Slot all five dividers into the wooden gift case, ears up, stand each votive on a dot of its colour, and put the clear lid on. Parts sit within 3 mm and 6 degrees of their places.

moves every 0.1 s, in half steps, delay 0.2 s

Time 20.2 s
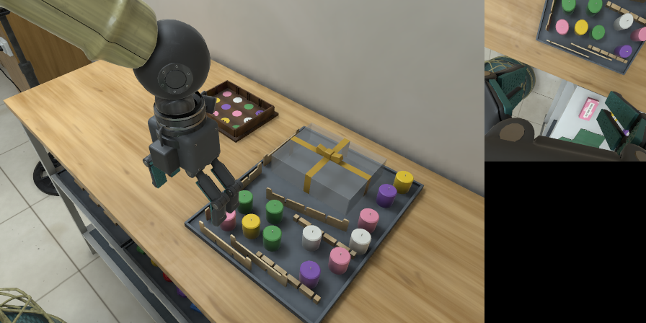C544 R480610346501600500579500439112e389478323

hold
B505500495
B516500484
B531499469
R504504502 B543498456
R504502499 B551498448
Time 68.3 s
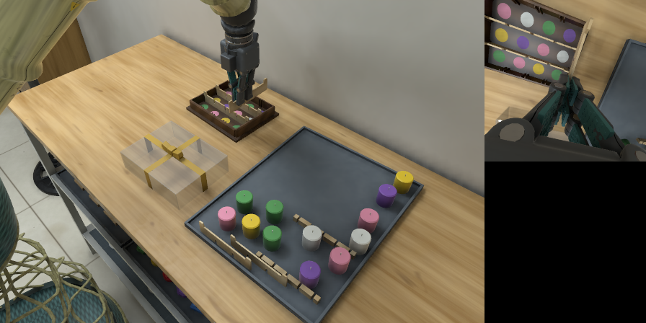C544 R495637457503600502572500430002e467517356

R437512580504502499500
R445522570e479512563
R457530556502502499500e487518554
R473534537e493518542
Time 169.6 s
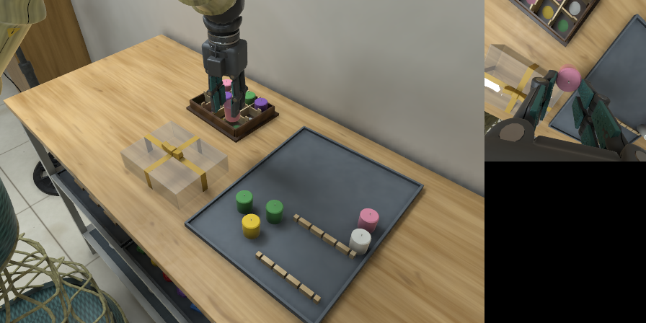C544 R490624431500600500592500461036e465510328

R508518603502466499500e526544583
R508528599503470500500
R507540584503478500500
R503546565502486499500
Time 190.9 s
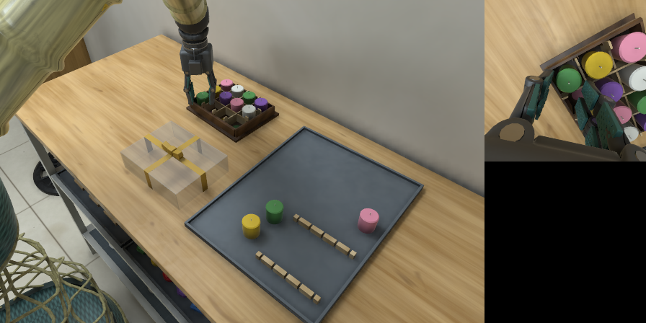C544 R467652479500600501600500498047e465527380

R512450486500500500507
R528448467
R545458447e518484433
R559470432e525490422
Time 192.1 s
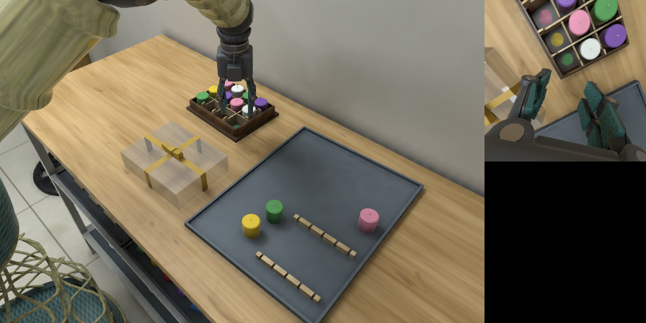C544 R496638446500600501600500498054e474522343

R568500420e514514431
R568500420e510516433
R568500420e507516435
R567500422e508520437
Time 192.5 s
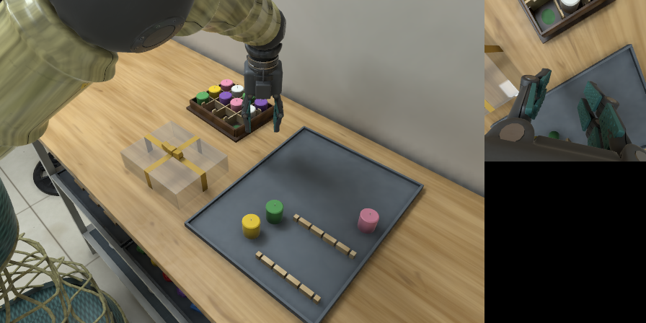C544 R511638428500600501600500498054e478525326

R567498419e507520438
R568500420e505520442
R567500422e504522445
R565498423e504522448
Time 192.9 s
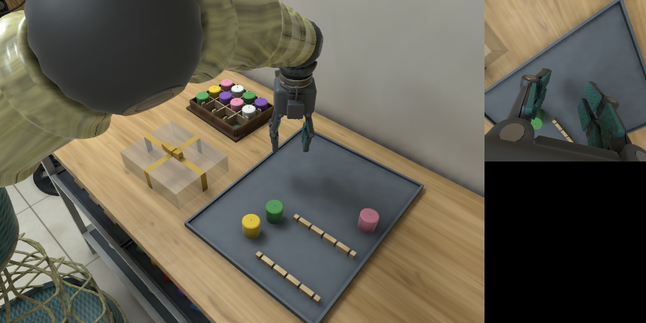C544 R526638410500600501600500498054e480530311

R568498420e503524450
R568502420e503524456
R567506422e503526460
R567508422e506528464
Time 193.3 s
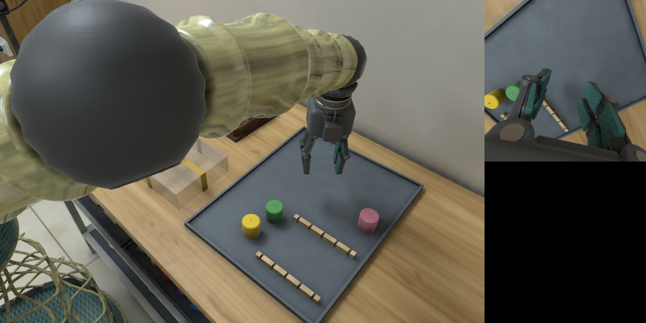C544 R542638392500600501600500498054e481535299

R561514428e508528470
R552520439e508528477
R540526453
R523532471
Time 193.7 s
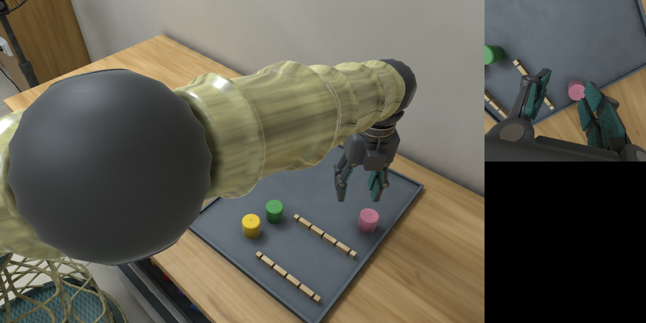C544 R556641375500600501600500498054e482541290

R512526486
hold
R498500501
hold
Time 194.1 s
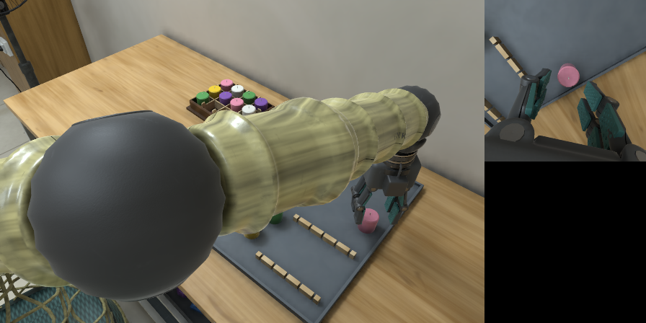C544 R563647368500600501600500498054e483546288

hold
hold
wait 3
R498512501
R498524501
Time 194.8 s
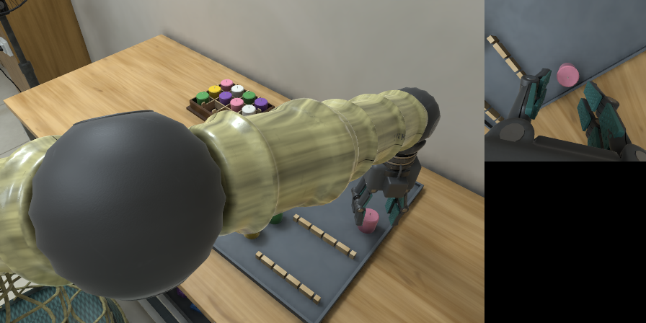C544 R563647368500600501600500498054e483546288

R498526501
R498520501
R498510501
hold
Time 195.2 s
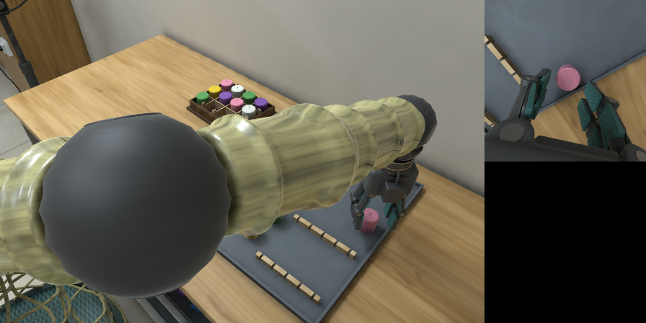C544 R563651368500600501600500498054e484547289

hold
R498498501500500500460
R498500501500500500460
R500500500500500500460
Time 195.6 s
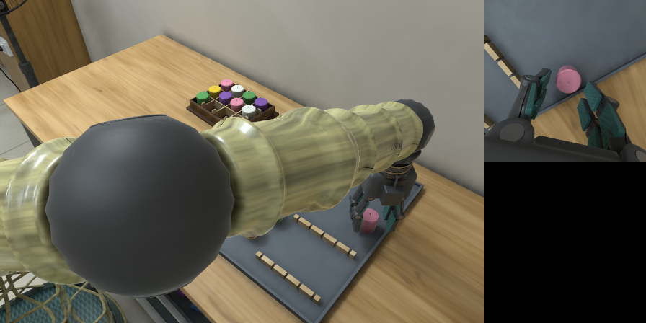C544 R563653368500600501600500498054e485547290

R500498500500500500463
hold
hold
hold
hold
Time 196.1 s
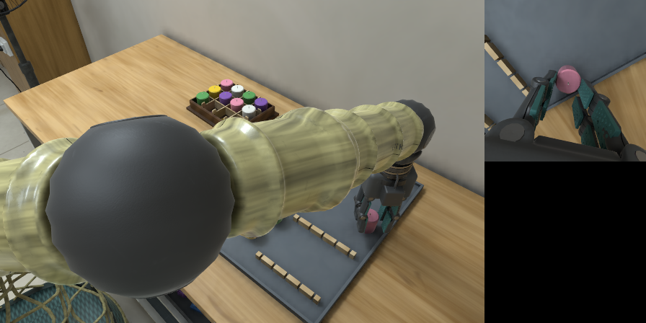C544 R563653368500600501600500498036e485547290

R498476501e496496495
R497448502e490486490
R491422509e485474493
R485412516e480464500
R470416537e480458510
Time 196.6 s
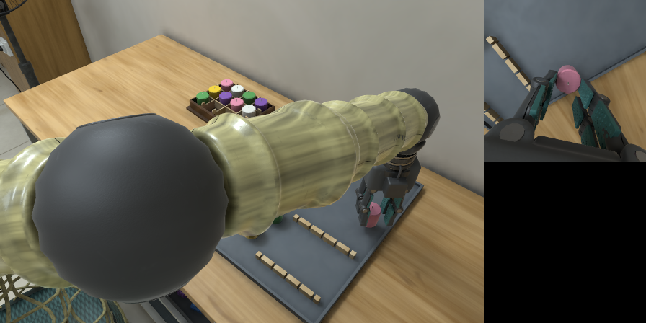C544 R563645368500600501600500498036e483546288

R455428553e483460517
R444448568e487462527
R435464577e490466534
R433480581e492468540
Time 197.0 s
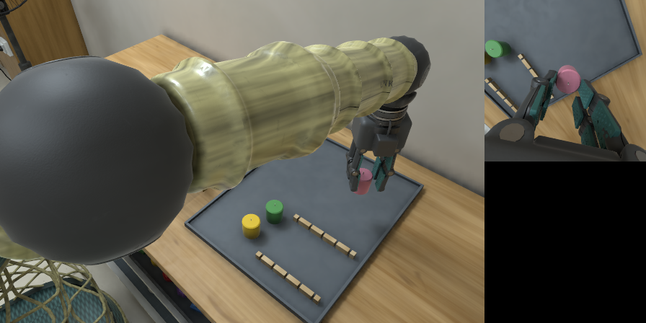C544 R555629377501600501600499498036e479537289

R432490580e495472544
R430494581e496476545
R431496582e495478548
R433500581e496478552
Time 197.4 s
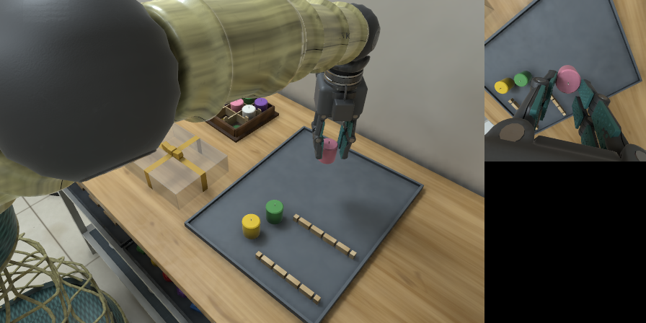C544 R540625394501600500600499498036e477530298

R431500582e496478555
R430498581e494478556
R430498581e494480559
R431498582e493482562
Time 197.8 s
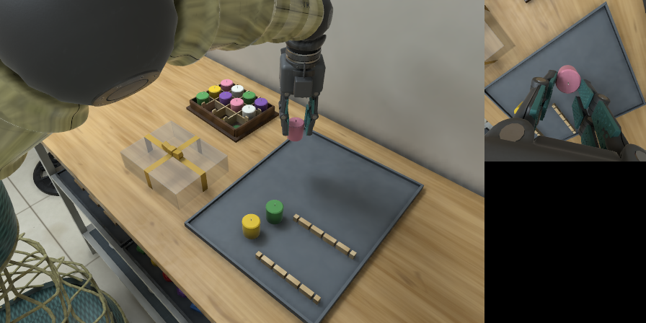C544 R525625413500600500600500498036e476525310

R431500582e490484564
R432500580e488484565
R432498580e487484567
R433498581e485486568
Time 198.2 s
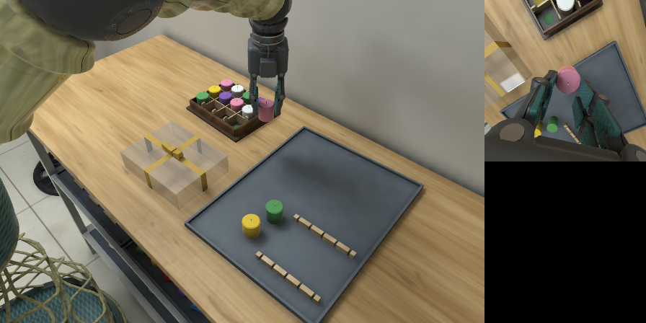C544 R510625430500600500600500498036e474520324

R433500581e485490571
R433504581e483492572
R432506580e483494572
R432514580e483498575
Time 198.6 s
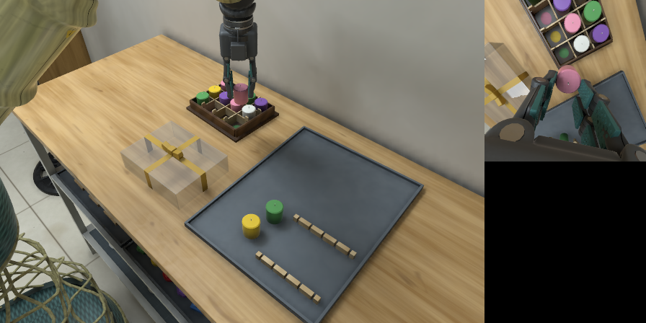C544 R495625448500600500600500498036e470517340

R437524576e483504575
R447536563e490512567
R458544548
R476546528
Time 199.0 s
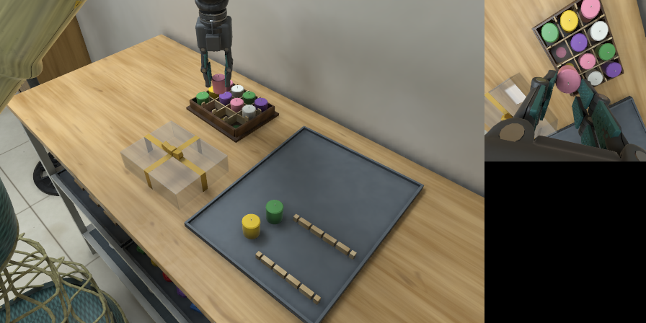C544 R480629465500600500600500498036e466516357

R489540513
R497522502
hold
R500498500
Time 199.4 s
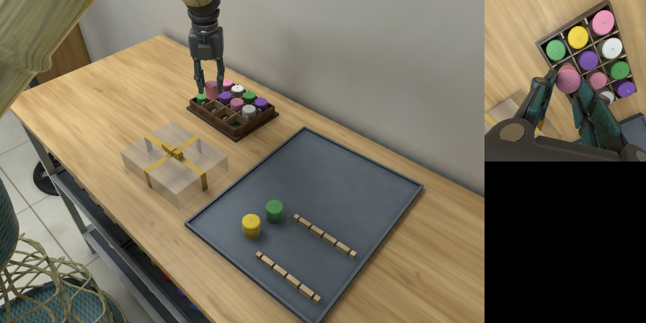C544 R475638471500600501600500498036e465520367

hold
hold
hold
hold
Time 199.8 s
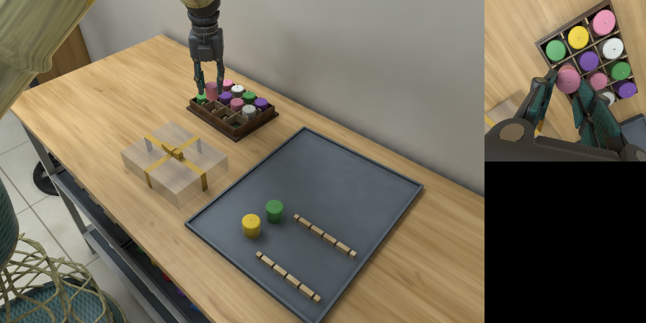C544 R475639471500600501600500498036e465520367

R502500499
hold
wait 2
R497512500
R497526500
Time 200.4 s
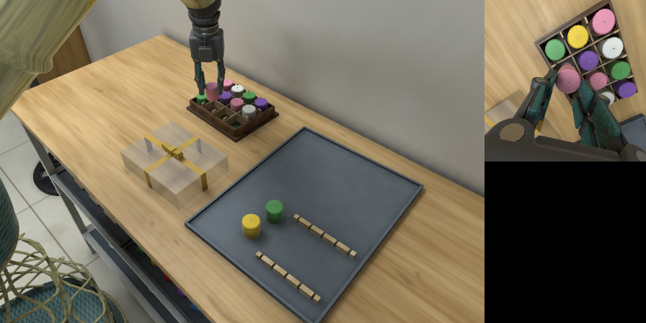C544 R476639470500600501600500498036e466520367

R500536500
R500540500e511518512
R500540500e511520512
R500536500e507516512
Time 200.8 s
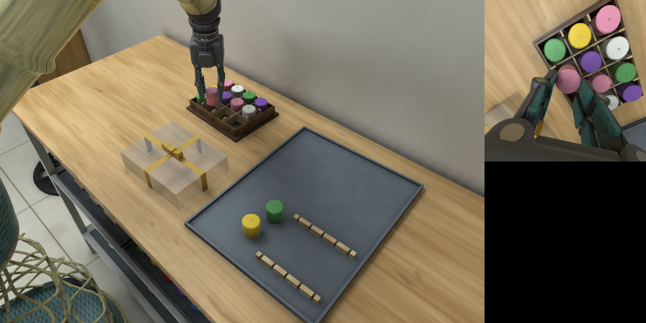C544 R476644471500600501600500498036e466522369

R500526500e504510509
R497516500e502506506
R497508500e501504502
hold
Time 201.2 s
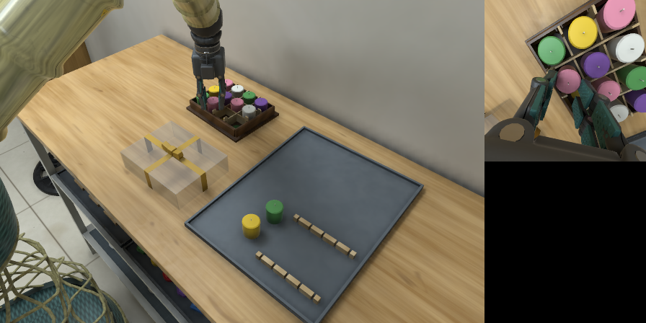C544 R476651471500600501600500498036e468525372

hold
R500500500500500500510
hold
hold
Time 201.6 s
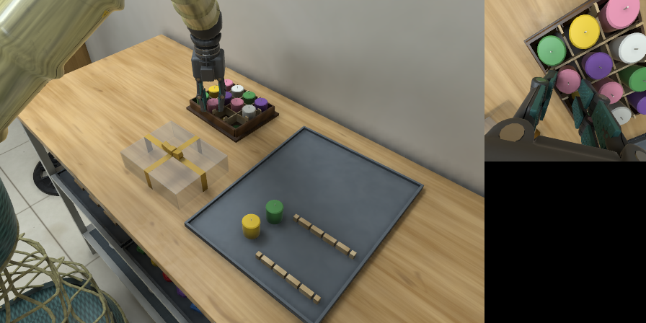C544 R476652471500600501600500498036e468526372

hold
R500496500
R500476500
R501452494500500500507
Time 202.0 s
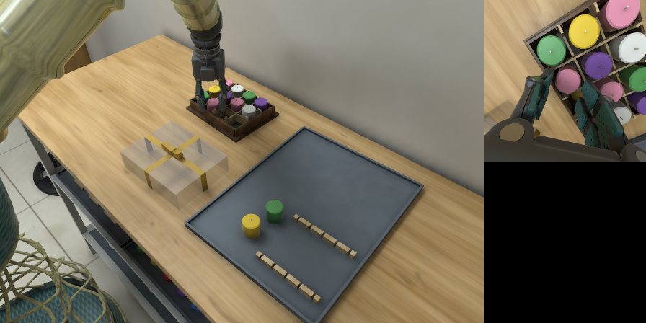C544 R476652470500600501600500498046e468526372

R504436475
R510432453e497464435
R519444427e503468416
R523460409e505472405
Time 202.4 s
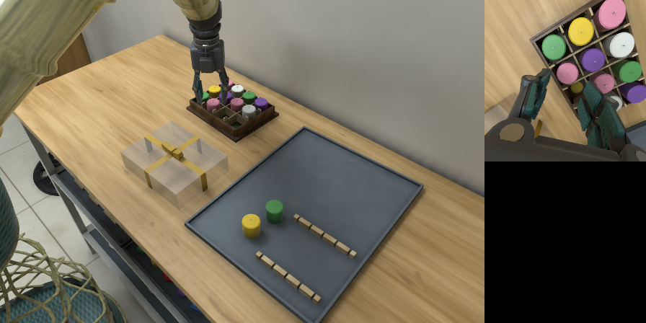C544 R476644468500600501600500498053e466521367

R526476400e505480402
R525486395e505486402
R525494395e505492405
R525498395e503494406
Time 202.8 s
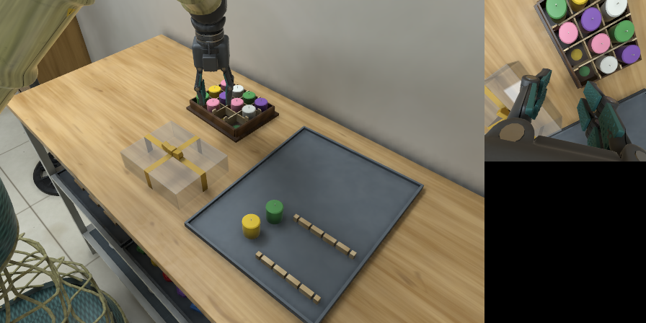C544 R481634450500600502600500498053e467515347

R525500395e500498406
R525500395e499504404
R525500395497502500500e495508402
R527500394e494510403
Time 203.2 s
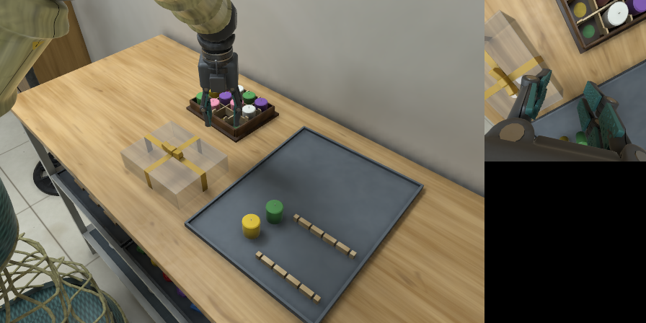C544 R487633427500600502600500498053e468513325

R525500395
R525500395
R525504395e485522402
R525506395e484528400
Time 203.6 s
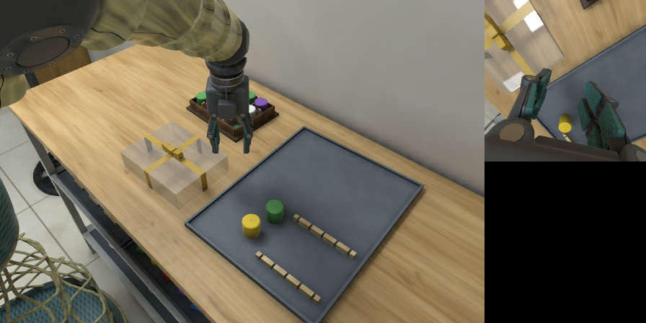C544 R492633403500600501600500497053e467515302

R526514397e482530407
R524524401e483534416
R520534416e490534433
R516544437e498530457
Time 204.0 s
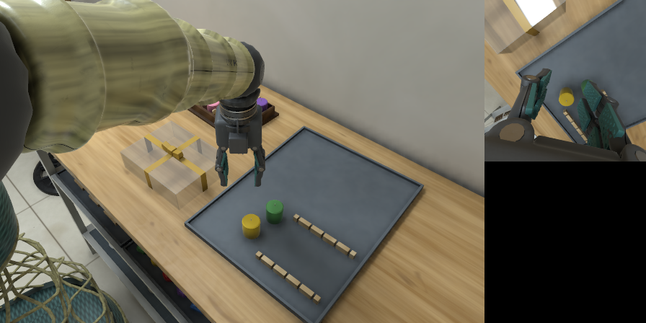C544 R498635380500600501600500498053e463521279

R511546460
R506540481
R501522494
hold
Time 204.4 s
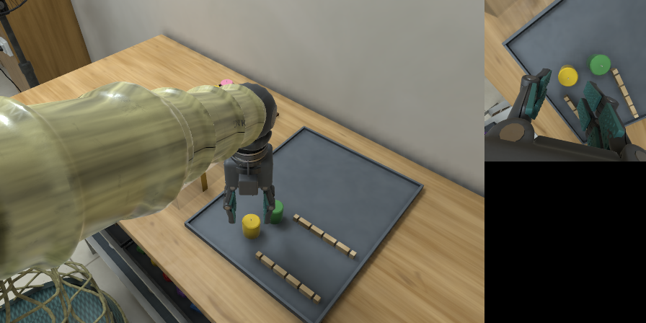C544 R502644366500600501600500498053e462529268

R500500500
hold
R500502500
R498514501
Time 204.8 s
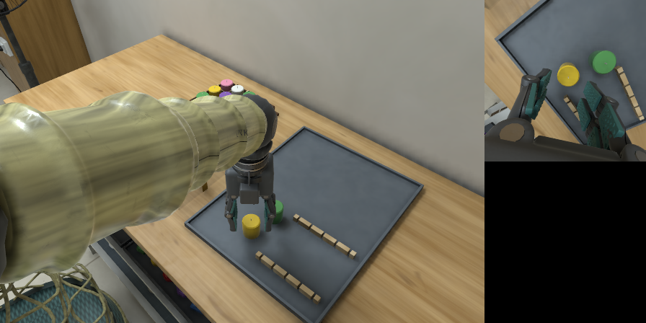C544 R502647365501600500600499497053e463529268

R498526501
R500528500e513512508
R500520500e511512502
R500510500
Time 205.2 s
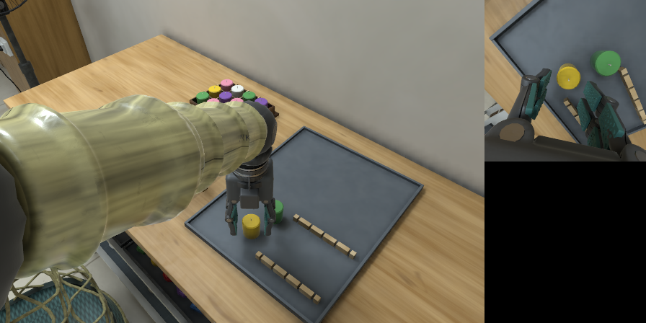C544 R502651365501600500600500497053e464529270

hold
hold
R498498501500500500460
R498498501500500500460
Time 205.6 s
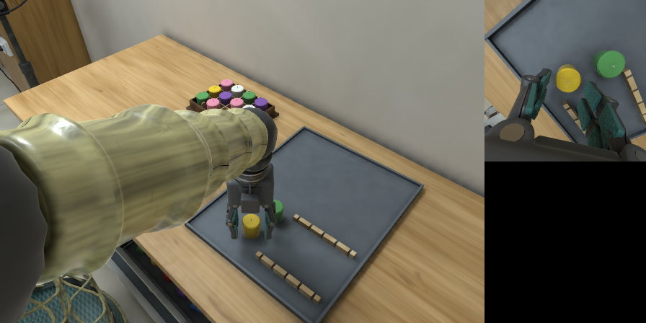C544 R502653365501600500600499497053e466531270

R498500501500500500460
R498500501500500500463
hold
hold
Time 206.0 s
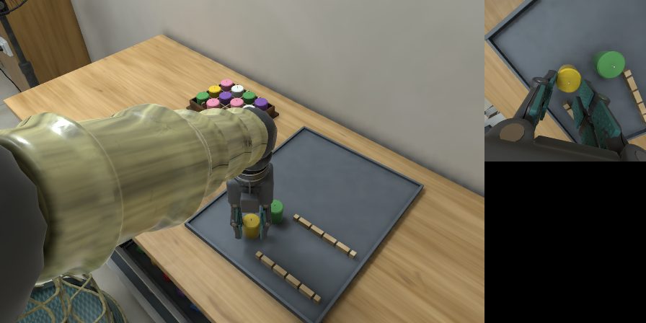C544 R502653365501600500600499497036e466531270

R500476500
R498450501
R497426510e473480487
R495412521e475476496
R493416545498500501500e485466523
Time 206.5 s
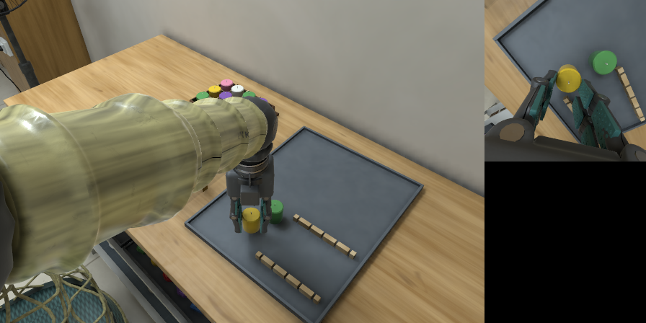C544 R502646365501600501600499497036e463529269

R488428568e498460551
R483448589e508460571
R482466597e514464584
R482482600e517470591
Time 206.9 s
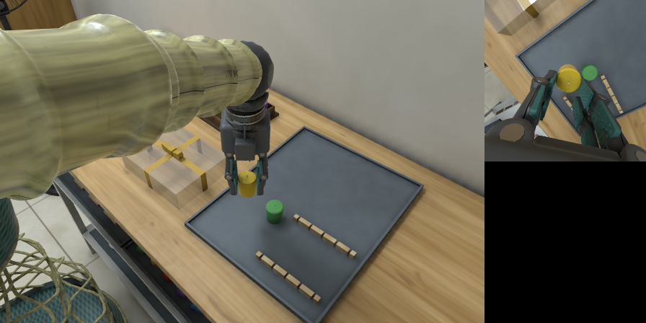C544 R500629376500600500600500497036e460522273

R481490603e518476593
R481496606e518482596
R481498606e515486595
R481500606
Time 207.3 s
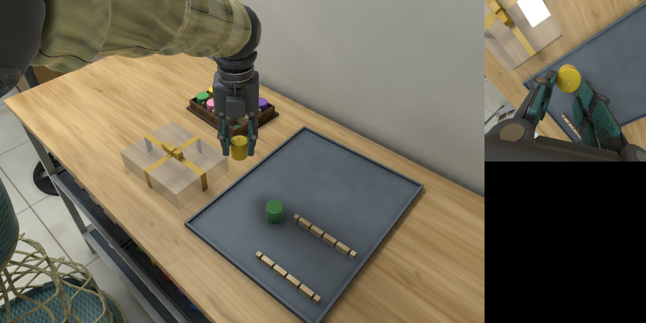C544 R496625398500600499600500497036e463514294

R482500605
R482502605
R481502606e510502592
R481504606
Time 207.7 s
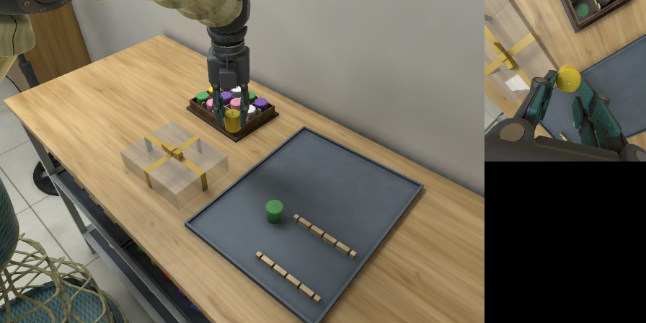C544 R491625421500600499600500497036e465511316

R481508603503498500500
R482516600
R482526597e503520589
R487538581e506526580
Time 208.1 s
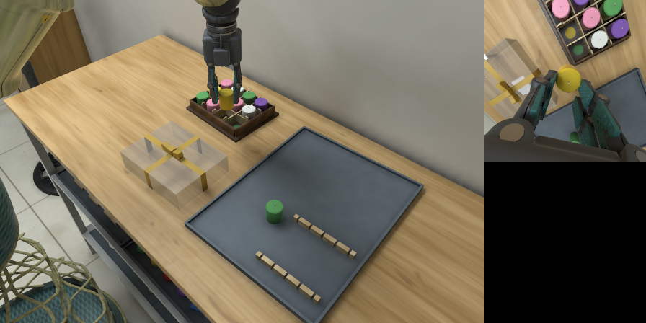C544 R487626444500600500600500498036e466512338

R490546561502500499500e507526564
R494546536e507522544
R497540517e508518524
R501526504
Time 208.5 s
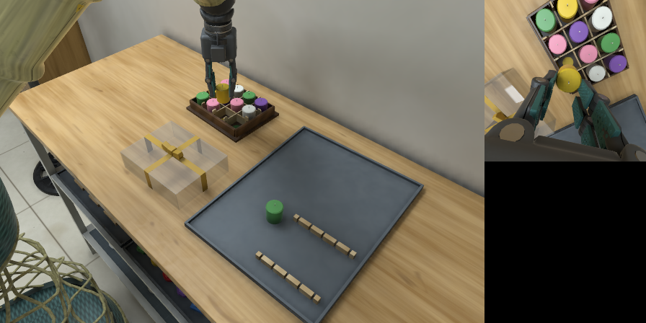C544 R484634460500600500600500498036e467517356

hold
hold
hold
R497512500
